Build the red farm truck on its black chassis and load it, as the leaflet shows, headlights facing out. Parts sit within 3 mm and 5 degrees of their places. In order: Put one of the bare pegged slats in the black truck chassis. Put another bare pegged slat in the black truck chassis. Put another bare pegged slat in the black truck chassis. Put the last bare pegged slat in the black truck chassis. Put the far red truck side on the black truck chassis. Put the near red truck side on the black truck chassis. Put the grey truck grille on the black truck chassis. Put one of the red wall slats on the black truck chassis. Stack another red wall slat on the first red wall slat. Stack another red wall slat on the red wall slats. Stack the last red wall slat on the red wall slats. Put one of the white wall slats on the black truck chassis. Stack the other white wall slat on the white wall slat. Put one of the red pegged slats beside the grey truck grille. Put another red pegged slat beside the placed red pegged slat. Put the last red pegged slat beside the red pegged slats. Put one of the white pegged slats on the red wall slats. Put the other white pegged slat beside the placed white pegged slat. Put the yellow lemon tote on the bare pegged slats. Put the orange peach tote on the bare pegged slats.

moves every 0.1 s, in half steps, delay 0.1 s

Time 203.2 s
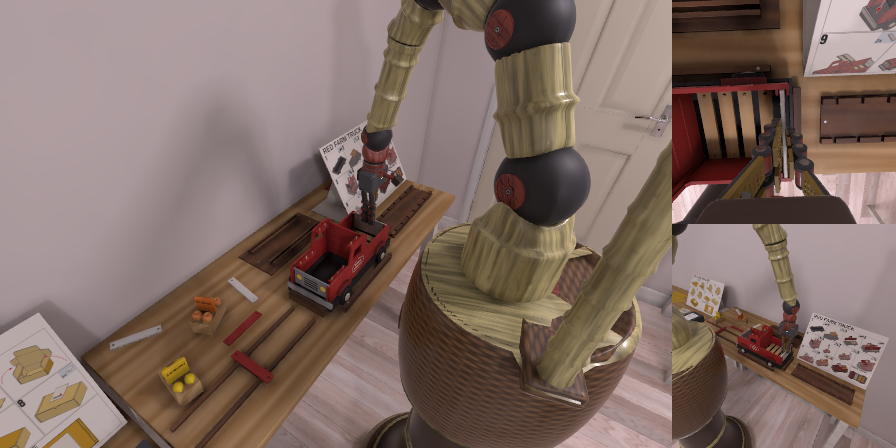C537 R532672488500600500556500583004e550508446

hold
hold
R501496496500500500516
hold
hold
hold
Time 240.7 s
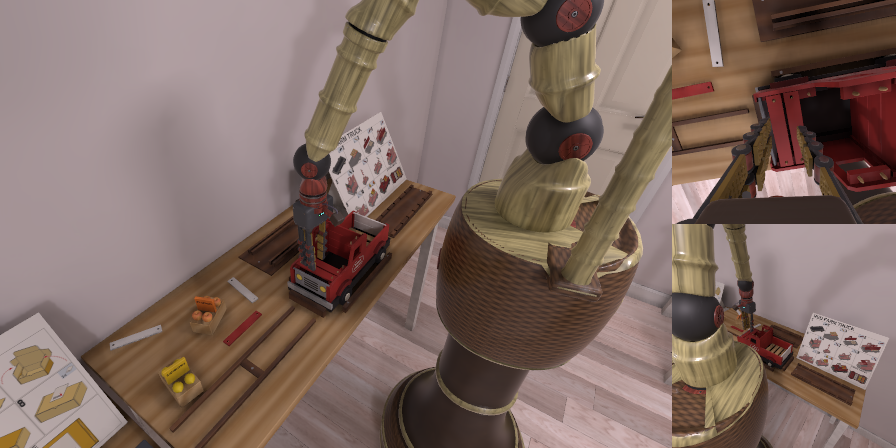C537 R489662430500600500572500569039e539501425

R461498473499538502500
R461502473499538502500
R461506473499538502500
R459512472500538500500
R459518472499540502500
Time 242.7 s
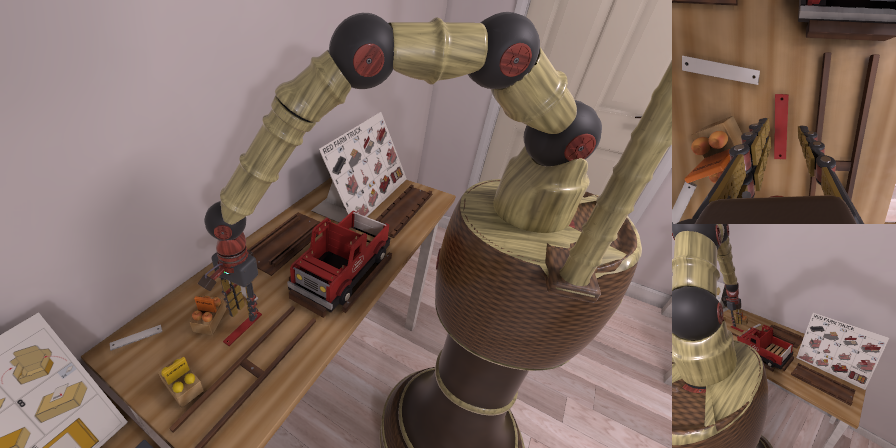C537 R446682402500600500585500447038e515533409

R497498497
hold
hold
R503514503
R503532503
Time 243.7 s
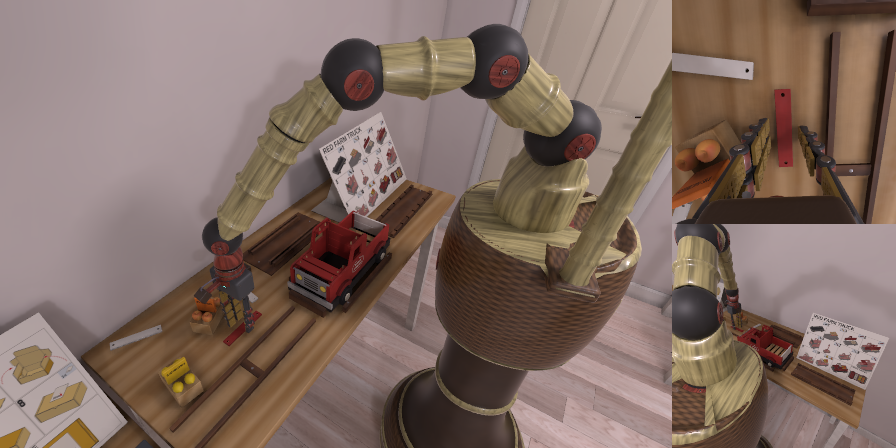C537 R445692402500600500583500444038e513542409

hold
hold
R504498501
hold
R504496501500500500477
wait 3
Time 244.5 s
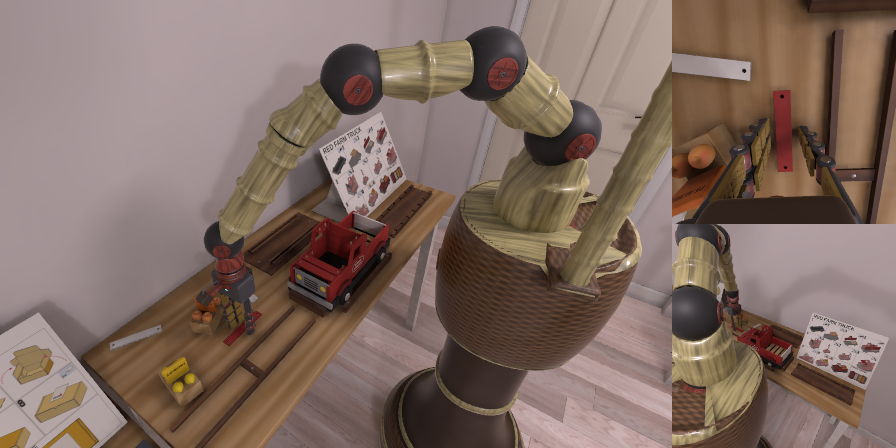C537 R445693402500600500583500444038e513542409

hold
hold
hold
hold
hold
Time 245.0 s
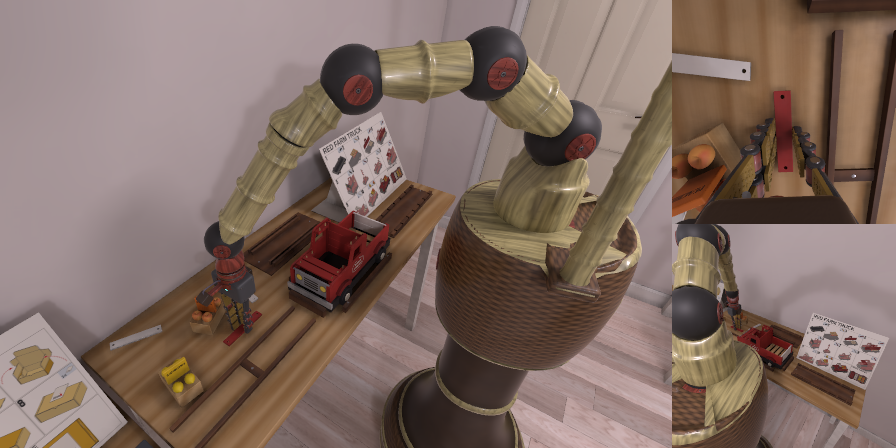C537 R445693402500600500583500444021e513542409

R502496501500500500493
R502484501500500500504
R503460503
R512442509499494502500
R524438517500484500500
R536448524500472500500
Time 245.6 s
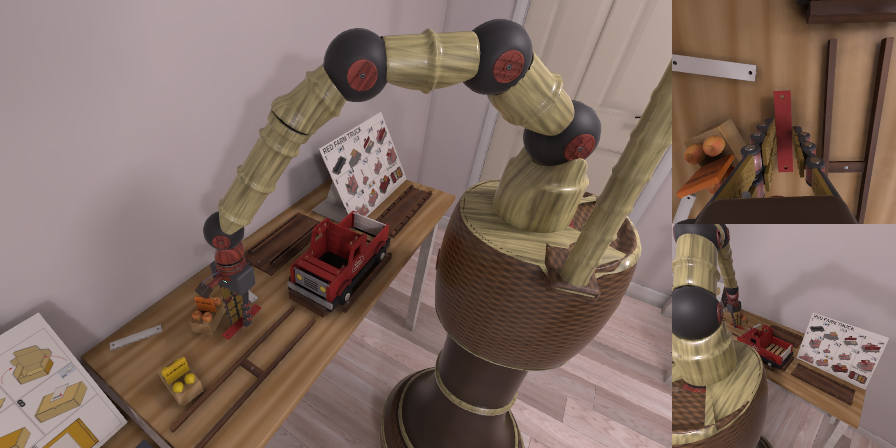C537 R447684403499600500586501448021e516533410

R542456530501466498500
R548462532501462498500
R550464533499460497500
R550464533501460498500
R549464535500462500500
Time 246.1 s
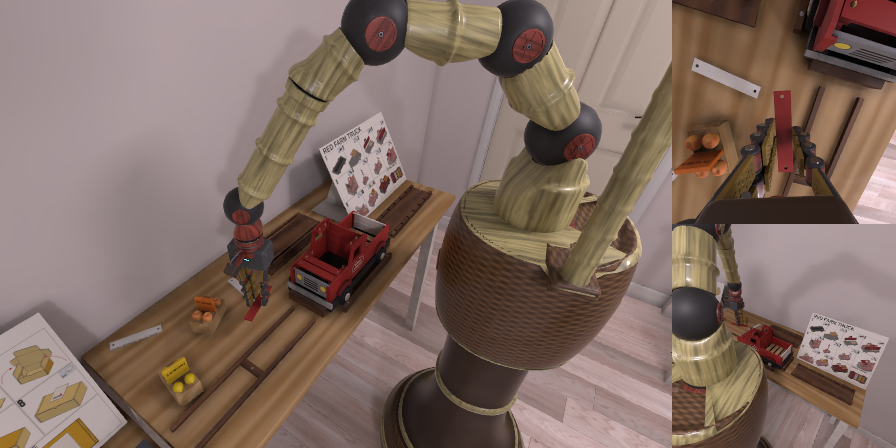C537 R458675411500600500598500479021e522521415

R549464535500462500500
R549464535501460498500
R547464534501460498500
R548466532501460498500
R550466533501462498500
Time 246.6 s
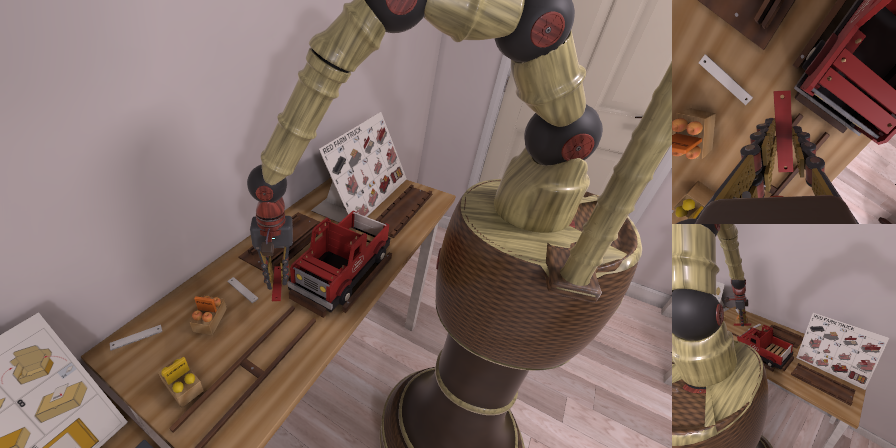C537 R470667419499600500599501514021e530510419

R553462536501462498500
R553464536501462498500
R551470535500462500500
R548474532500462500500
R546474531501460498500
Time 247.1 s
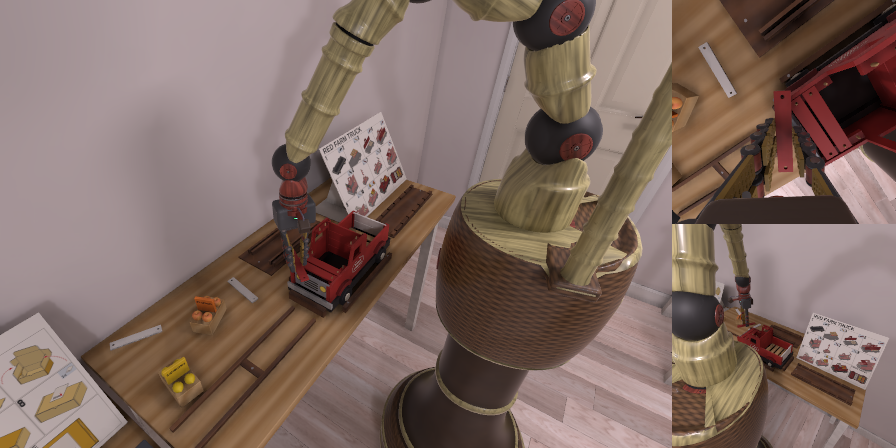C537 R482659428499600499589501546021e539501424

R547472534501460498500
R549474535501460498500
R550474533500462500500
R547476530500462500500
R541488528500464500500
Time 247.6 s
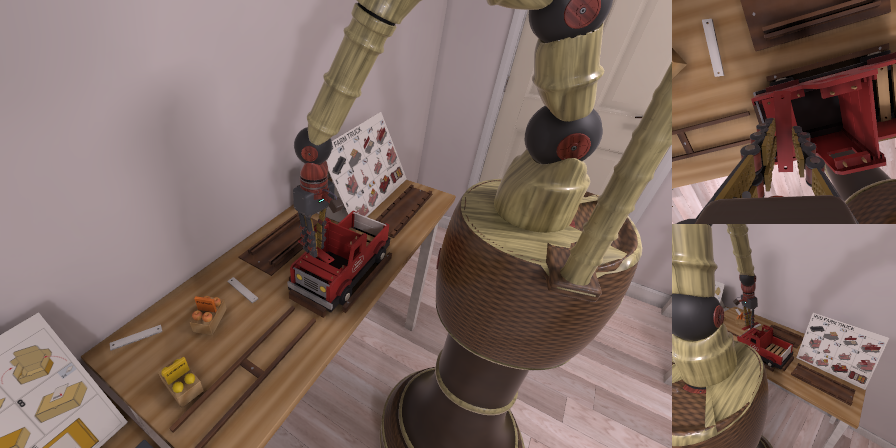C537 R494653436499600499568501573021e547493429

R537512526501470498500
R530536522501480498500
R517550512
R505542504502498501500
R502520501
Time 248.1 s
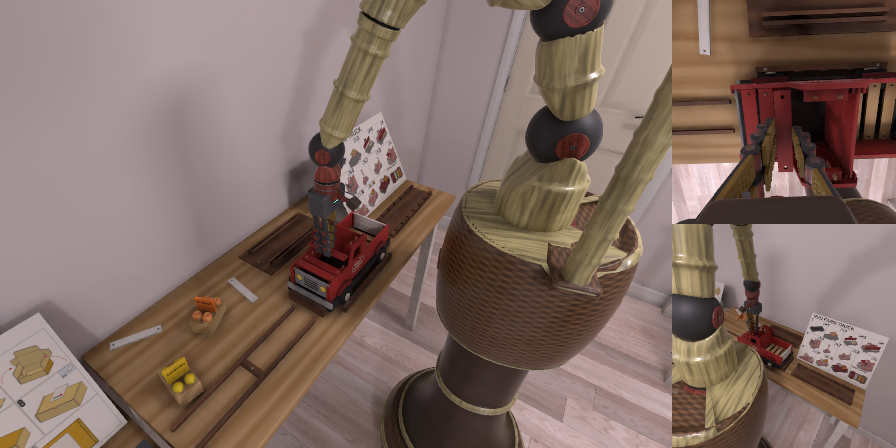C537 R499662440501600500556500583021e544498432

hold
hold
hold
R503508503
R501518503
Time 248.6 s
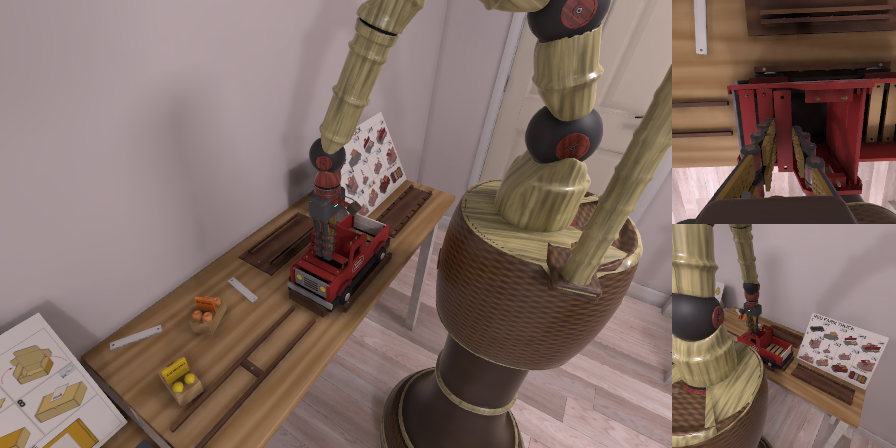C537 R499663440500600500556500583021e544499432

R502522501
R502516501
hold
R504500501
hold
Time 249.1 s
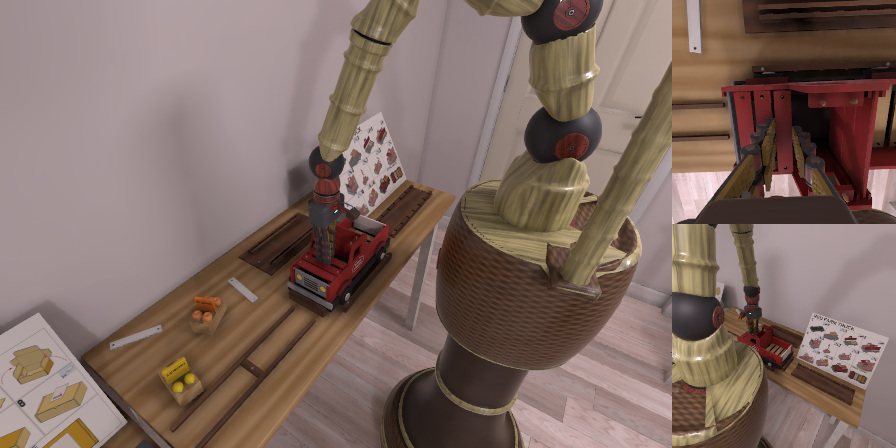C537 R499667440500600500556500583021e542502432

hold
hold
R501496503500500500510
hold
hold
hold
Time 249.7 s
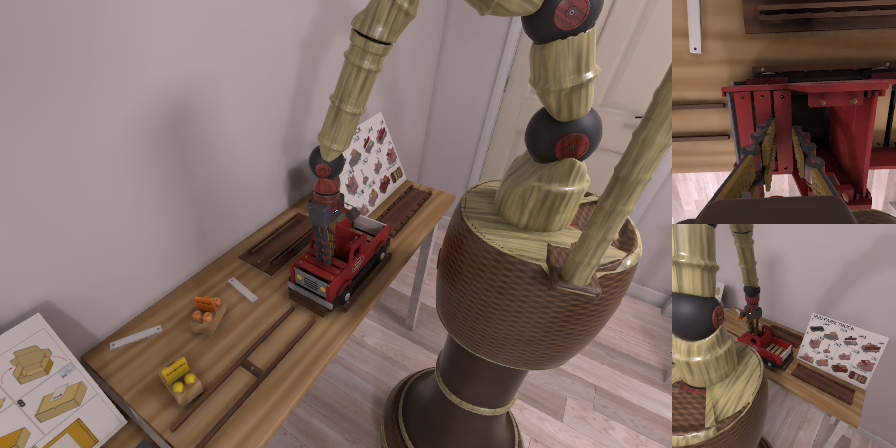C537 R499667440500600500556500583023e542502432

hold
hold
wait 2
R498478499500500500507
R490456498
R465442498499502502500
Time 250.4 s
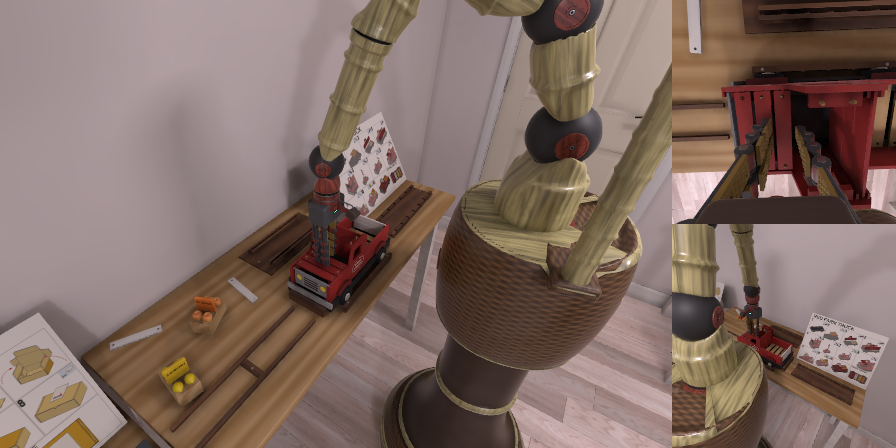C537 R498664440500600500556500583031e544499432

R440450495500506500500
R415480495500508500500
R407514494498506499500
R405538493498506499500
R407542494500506500500
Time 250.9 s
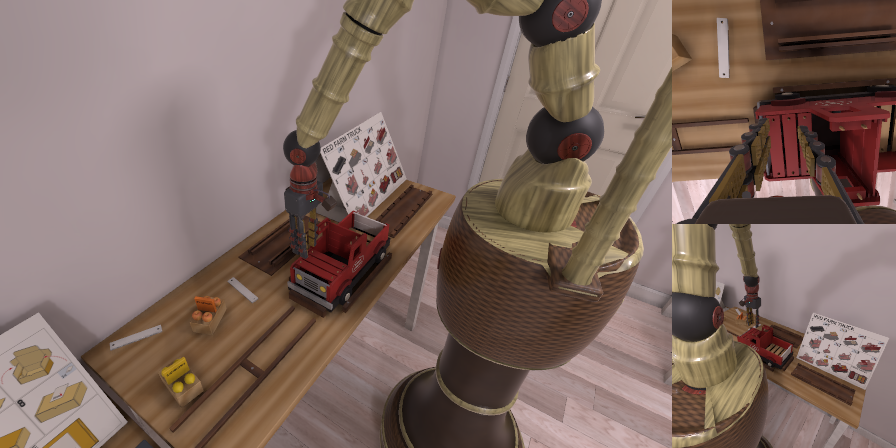C537 R480660438501600500560500580038e535505430

R411546493501506503500
R414546492501506504500
R414548492499508502500
R411548493499508502500
R413548494499506502500
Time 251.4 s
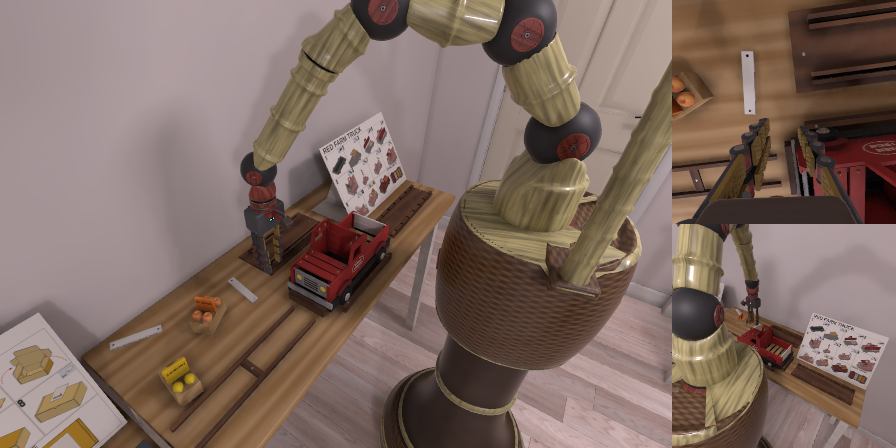C537 R454674436502600500565499576038e521523429

R419544494501506504500
R434536495
R452526498499504504500
R475512499
R493500502
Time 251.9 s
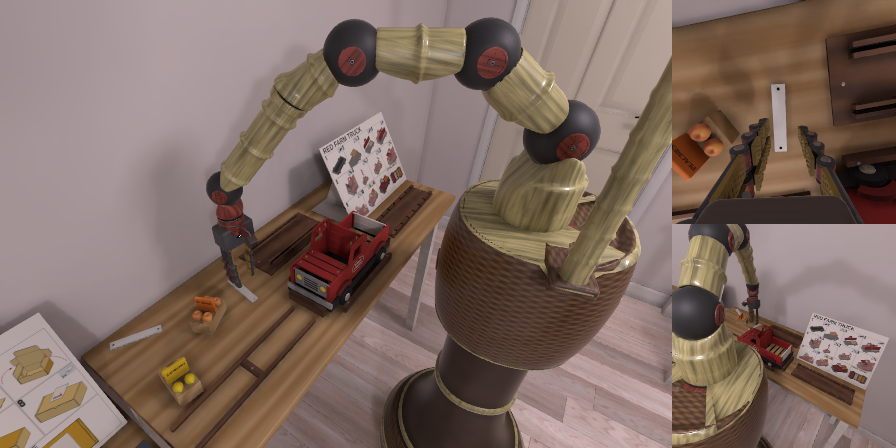C537 R439683435501600500568500573038e513539428

hold
hold
hold
R502514501
R502530501
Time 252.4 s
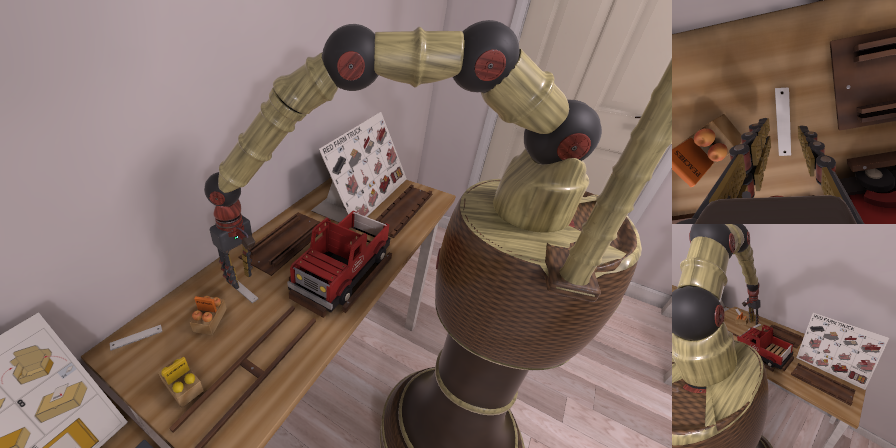C537 R438683435500600499568500573038e513539429

R504536499
R504528501
R504522501
R506520502
R504510501
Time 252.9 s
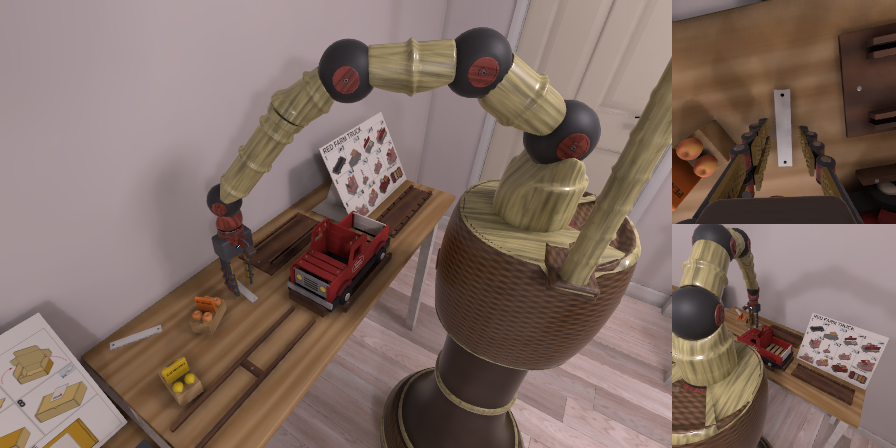C537 R438691435500600499568500573038e511545429

R502502501
hold
hold
hold
R504496501502500501477
hold
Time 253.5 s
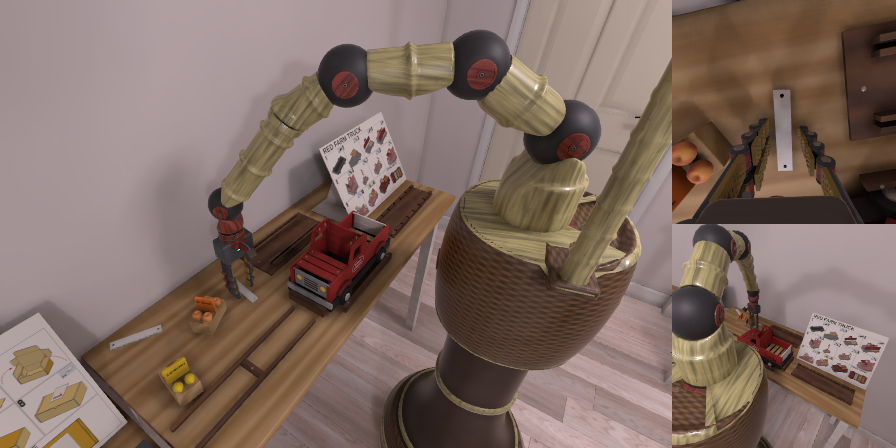C537 R438693435500600500568500573038e511546429

R502496501500500500500
R502494501
hold
hold
hold
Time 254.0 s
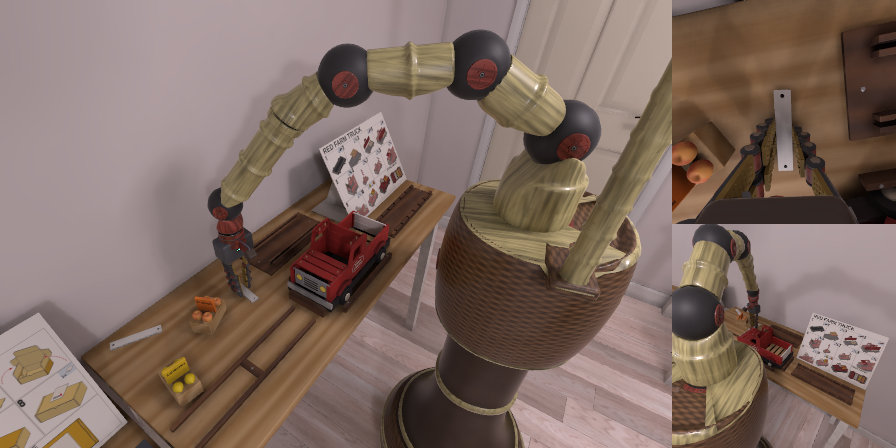C537 R438693435500600500568500573022e511546429

hold
R506486502500500500493
R510466502500500500504
R524444504500498500500
R548430509500496500500
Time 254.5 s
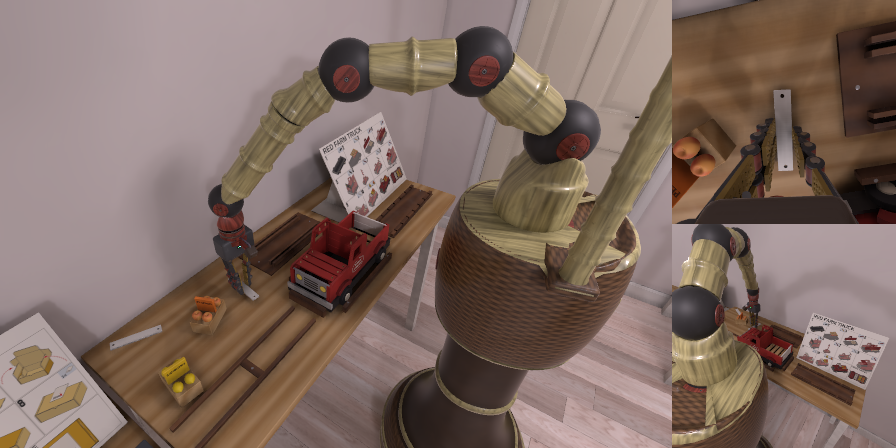C537 R440687435500600500568500574021e513540428

R565424513500496500500
R575420516501496498500
R575420516499496497500
R577420515499496497500
R581428517499494497500
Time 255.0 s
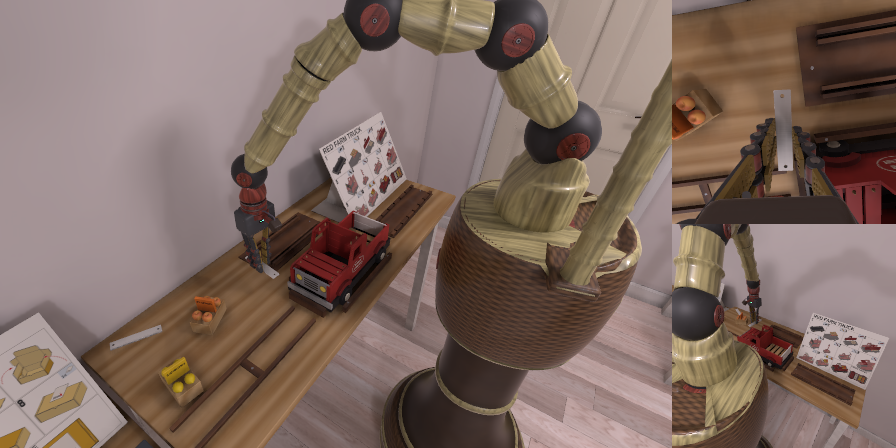C537 R458668438499600500565501576021e525517430

R589438517501494498500
R597446520501494496500
R597448520501494496500
R599450521499494497500
R599452519499494497500
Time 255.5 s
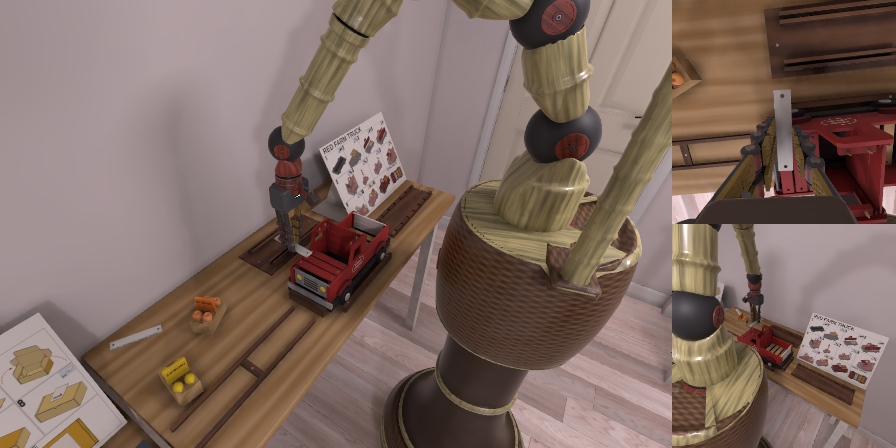C537 R483653443499600500560501580021e541499432

R599458519499492497500
R597462520501492498500
R587476519
R565490515501496498500
R540500508
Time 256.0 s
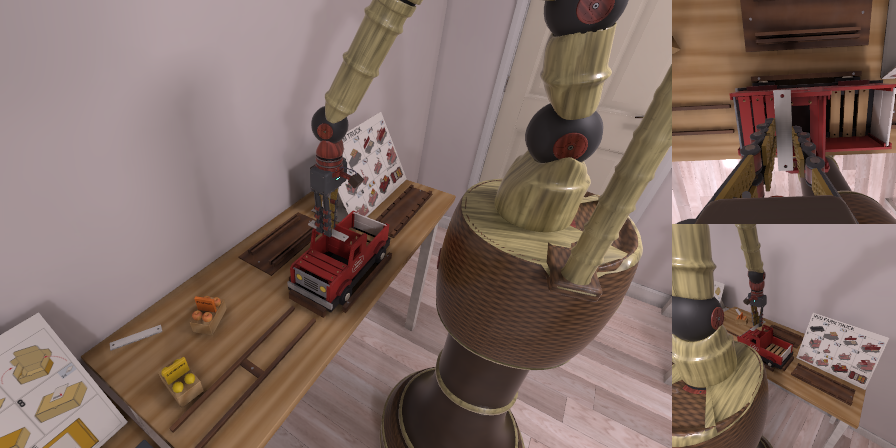C537 R503647447499600500557501582021e556488434

hold
hold
hold
R504496501
hold
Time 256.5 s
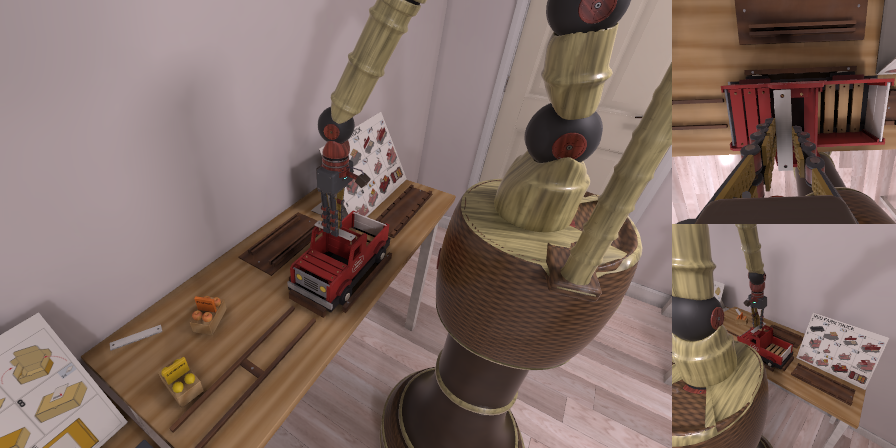C537 R504648447500600500556500583021e556488434

hold
R504510501
R502522501
R504526501
R501518503
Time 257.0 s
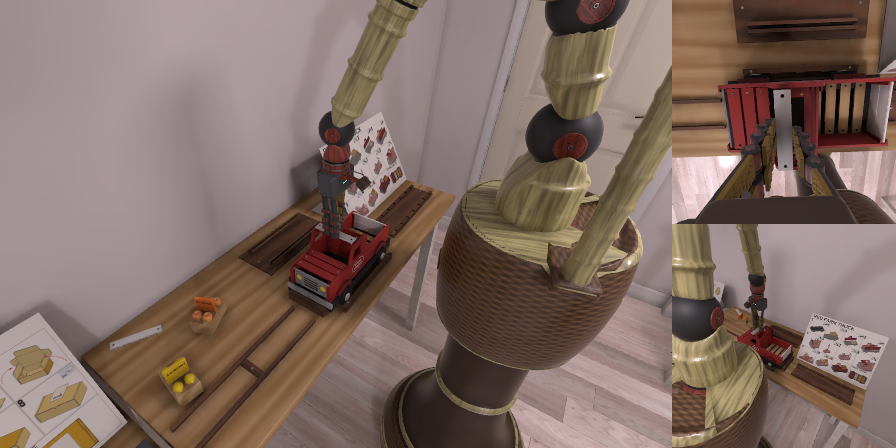C537 R504651447500600500556500583021e554490435

R504510501
hold
hold
hold
R502480501
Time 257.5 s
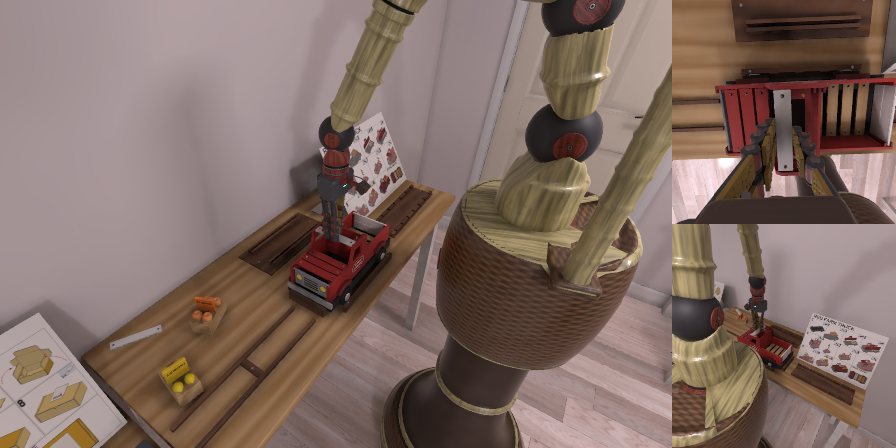C537 R504653447500600500556500583021e553491435

R502464501
R503466503
R506486502
hold
hold
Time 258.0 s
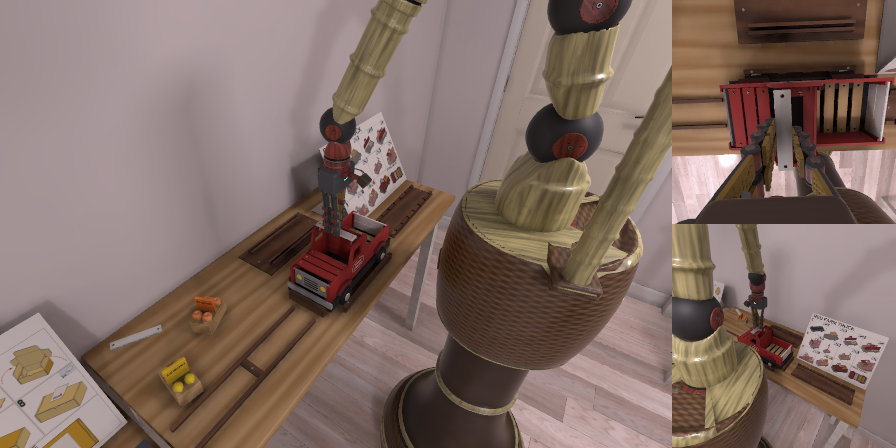C537 R505648448500600500556500583021e556488434

hold
hold
R504508501
R502518501
R502524501
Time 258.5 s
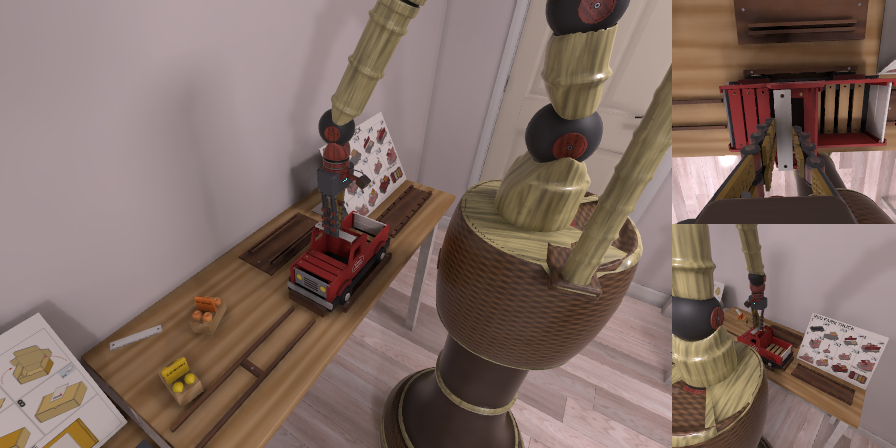C537 R504651448500600500556500583021e554490435

R500520500
hold
hold
R504500501
hold
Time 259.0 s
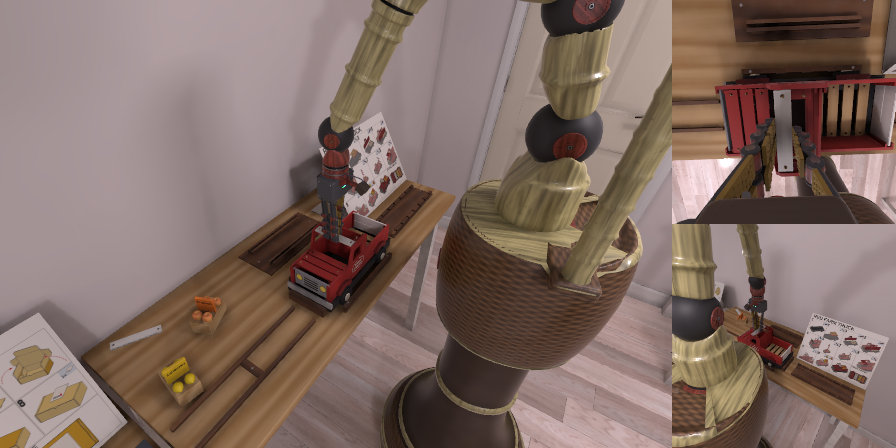C537 R504653447500600500556500583021e553492435

hold
R501500503500500500510
hold
R504500501
hold
hold
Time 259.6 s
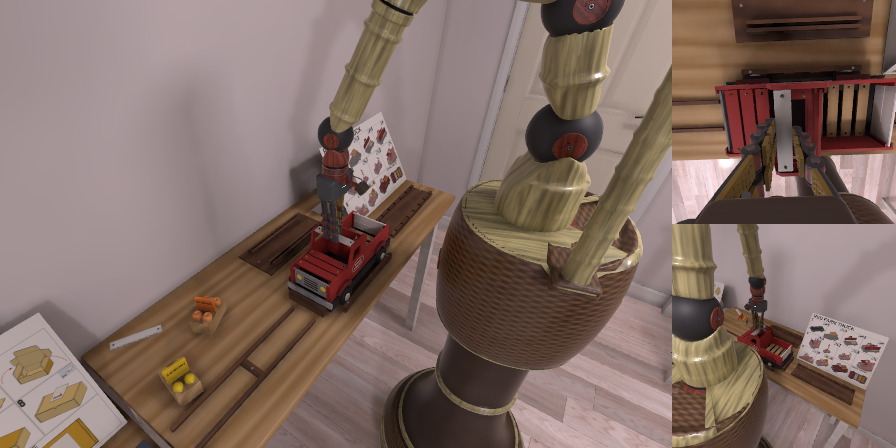C537 R504654447500600500556500583025e552492435

hold
hold
hold
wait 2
R502484501
R502472501
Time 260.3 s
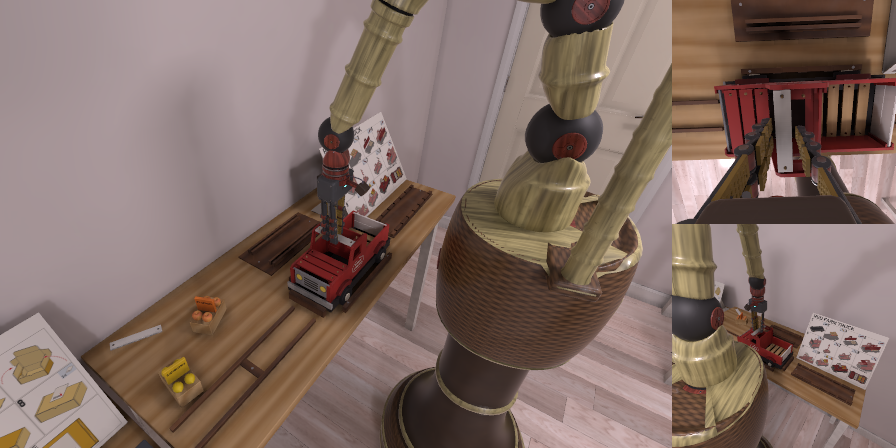C537 R504653447500600500556500583032e553491435

R501474503
hold
R504498501
hold
hold
